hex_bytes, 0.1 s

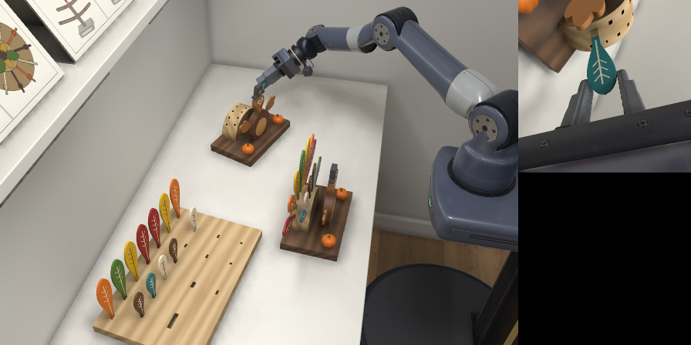R 9 959 1470, -79 56 -25, -36 -76 -54, 33. Base. Camera 1096, 0 68 74, 100 0 0

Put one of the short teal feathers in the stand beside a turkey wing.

81C7FD830800800800CE6800800800
